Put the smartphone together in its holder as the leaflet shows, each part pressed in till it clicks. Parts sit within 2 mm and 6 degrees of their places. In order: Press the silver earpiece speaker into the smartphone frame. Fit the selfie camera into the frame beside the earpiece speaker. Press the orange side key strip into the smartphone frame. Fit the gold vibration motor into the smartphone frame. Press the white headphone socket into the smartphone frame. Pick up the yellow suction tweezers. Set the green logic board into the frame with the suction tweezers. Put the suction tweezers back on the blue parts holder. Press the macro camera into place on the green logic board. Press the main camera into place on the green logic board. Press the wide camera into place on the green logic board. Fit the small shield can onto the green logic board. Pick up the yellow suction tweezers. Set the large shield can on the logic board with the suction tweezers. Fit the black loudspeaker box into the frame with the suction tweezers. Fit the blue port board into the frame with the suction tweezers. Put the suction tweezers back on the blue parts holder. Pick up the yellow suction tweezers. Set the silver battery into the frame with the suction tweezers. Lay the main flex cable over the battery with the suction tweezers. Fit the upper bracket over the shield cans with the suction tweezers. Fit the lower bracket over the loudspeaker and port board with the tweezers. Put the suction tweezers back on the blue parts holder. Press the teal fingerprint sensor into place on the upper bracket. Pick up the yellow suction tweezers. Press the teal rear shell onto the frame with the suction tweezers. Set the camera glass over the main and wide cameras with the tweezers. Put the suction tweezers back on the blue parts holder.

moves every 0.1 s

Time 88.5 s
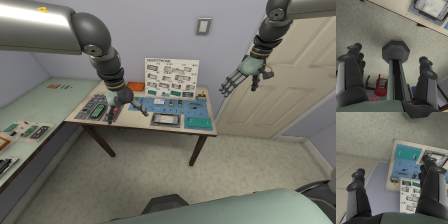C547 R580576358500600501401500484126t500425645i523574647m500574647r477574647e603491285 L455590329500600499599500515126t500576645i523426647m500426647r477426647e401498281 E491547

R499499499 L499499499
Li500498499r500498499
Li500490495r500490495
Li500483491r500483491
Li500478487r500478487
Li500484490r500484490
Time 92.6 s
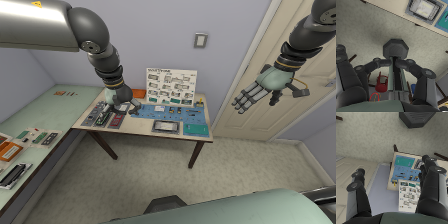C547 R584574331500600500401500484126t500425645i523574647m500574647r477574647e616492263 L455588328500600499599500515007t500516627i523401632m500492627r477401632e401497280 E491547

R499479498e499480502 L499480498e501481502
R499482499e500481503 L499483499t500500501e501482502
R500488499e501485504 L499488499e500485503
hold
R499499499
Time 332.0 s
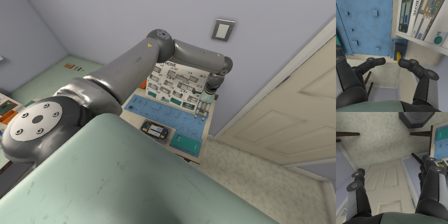C558 R629572252500600500416500554126t500425645i523574647m500574647r477574647e608489179 L555653356498600495539505592026t500523629i523398629m500479631r477398629e490551347 E533558

L521501510501499499500
L508501505
hold
L498499501
hold
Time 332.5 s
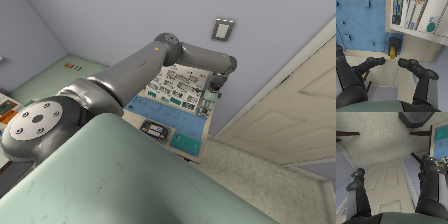C558 R629572252500600500416500554126t500425645i523574647m500574647r477574647e608489179 L561653359499600496538504592026t500523629i523398629m500479631r477398629e496553343 E533558

hold
hold
hold
L497499500
hold
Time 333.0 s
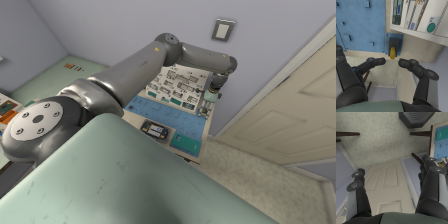C558 R629572252500600500416500554126t500425645i523574647m500574647r477574647e608489179 L561653359499600496538504592026t500523629i523398629m500479631r477398629e496553343 E533558

hold
hold
hold
L500507498
L502514498
L502519498
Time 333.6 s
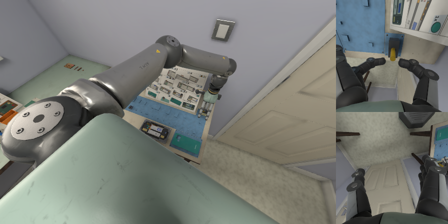C558 R629572252500600500416500554126t500425645i523574647m500574647r477574647e608489179 L561656359499600496538504592026t500523629i523398629m500479631r477398629e497555342 E533558

L501520498
L499518499
L498513500
L499506500
hold
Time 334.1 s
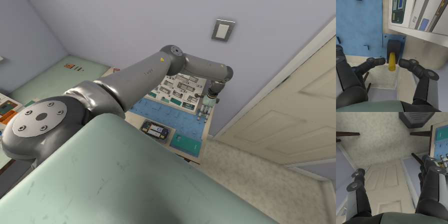C558 R629572252500600500416500554126t500425645i523574647m500574647r477574647e608489179 L562665359499600496538504592026t500523629i523398629m500479631r477398629e500560340 E533558

hold
L498499499t500498500m500502500
Lt500495500m500505500
hold
Lt500496500m500505500
Lt500497500m500506500
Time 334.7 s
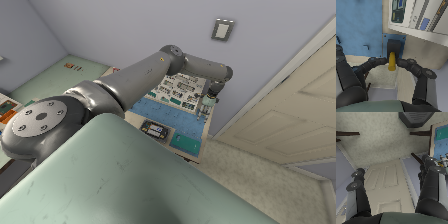C558 R629572252500600500416500554126t500425645i523574647m500574647r477574647e608489179 L562665359499600496538504592017t500519629i523398629m500484631r477398629e500560340 E533558

Lt500497500
Lt500497500m500506500
Lt500496500m500506500
Lt500497498m500506496r500501501
Lt500490493i500505504m500518487r500505504
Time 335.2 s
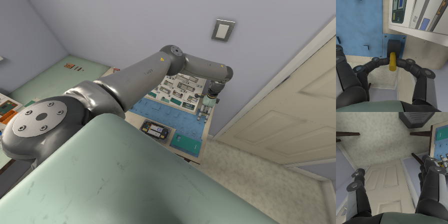C558 R629572252500600500416500554126t500425645i523574647m500574647r477574647e608489179 L562665359499600496538504592010t500516630i523398629m500489632r477398629e500560340 E533558

Lt500483486i500506505m500527476r500506505
Lt500481486i500506505m500529475r500506505
Lt500480486i500506505m500530474r500506505
Li500506505m500531475r500506505
Li500507505r500507505
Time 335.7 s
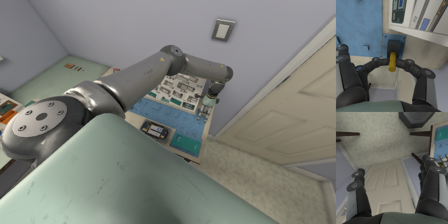C558 R629572252500600500416500554126t500425645i523574647m500574647r477574647e608489179 L562665359499600496538504592008t500515628i523406636m500489630r477406636e500560340 E533558

Li500507504m500531474r500507504
Li500506504r500506504
Li500507504r500507504
L498494499i500507504r500507504
L498489499i500505502r500505503
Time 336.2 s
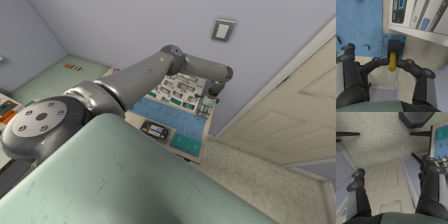C558 R629572252500600500416500554126t500425645i523574647m500574647r477574647e608489179 L562664358499600496538504592008t500515628i523416642m500490631r477416642e499560341 E533558

L499485500i500504502r500504502
L499482500i500503501
L498480500i500504502
L496482499
L488484496r500502500
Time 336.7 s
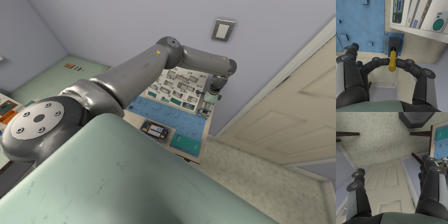C558 R629572252500600500416500554126t500425645i523574647m500574647r477574647e608489179 L562655359499600496538504592008t500515628i523421645m500490631r477420644e497554343 E533558

L476488492
L462494488
L452498485499500500500
L447500484
L447500483e454496514
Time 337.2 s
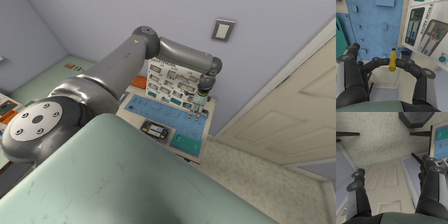C558 R629572252500600500416500554126t500425645i523574647m500574647r477574647e608489179 L544652353499600496538504592008t500515628i523422645m500490631r477422644e475551352 E533558

L448500483
L448500483
L447500483
L446500483
L446500483
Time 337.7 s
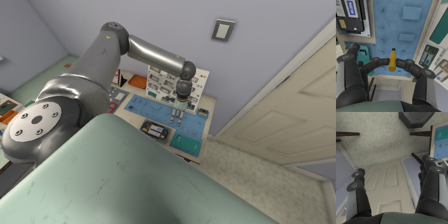C558 R629572252500600500416500554126t500425645i523574647m500574647r477574647e608489179 L516652343499600496539504592008t500515628i523422645m500490631r477422644e449550356 E533558

L446500483
L447500483e452497493
L448500483
L446500482
L446501483
